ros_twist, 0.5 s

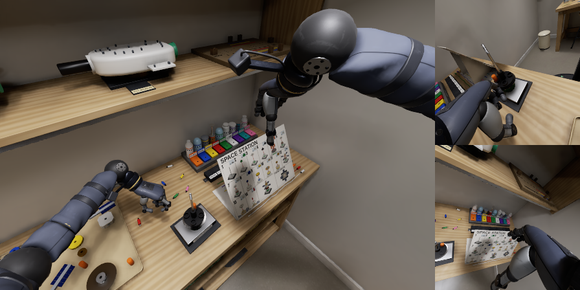R 493 -129 528, 0 0 -100, 100 0 0, 96, tips 15 -12 123, 21 106 124, 4 106 125, -13 107 122, -28 104 102. L 500 217 124, -24 -3 -97, -6 100 -2, 16, tips 17 -25 107, 17 -69 108, 6 -43 74, -10 -40 66, -21 -39 59. Base. Head -2 41. Camera 135 -3 775, 76 -3 -65, -3 -100 0

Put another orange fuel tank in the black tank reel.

right_twist: {linear: {x: 0.000, y: 0.000, z: 0.000}, angular: {x: 0.00, y: 0.00, z: 0.00}}
right_gripper: {position: 0.096}
right_thumb: {thumb_x: 0.000, thumb_y: 0.000, thumb_z: 0.000}
right_index: {index_x: 0.000, index_y: 0.000, index_z: 0.000}
right_middle: {middle_x: 0.000, middle_y: 0.000, middle_z: 0.000}
right_ring: {ring_x: 0.000, ring_y: 0.000, ring_z: 0.000}
right_little: {little_x: 0.000, little_y: 0.000, little_z: 0.000}
left_twist: {linear: {x: -0.137, y: 0.107, z: -0.061}, angular: {x: 0.02, y: -0.01, z: 0.00}}
left_gripper: {position: 0.017}
left_thumb: {thumb_x: 0.000, thumb_y: 0.000, thumb_z: 0.000}
left_index: {index_x: 0.000, index_y: 0.000, index_z: 0.000}
left_middle: {middle_x: 0.000, middle_y: 0.000, middle_z: 0.000}
left_ring: {ring_x: 0.000, ring_y: 0.000, ring_z: 0.000}
left_little: {little_x: 0.000, little_y: 0.000, little_z: 0.000}
cmd_vel: {linear: {x: 0.000, y: 0.000}, angular: {z: 0.000}}
head: {pan: 0.00, tilt: 0.00}
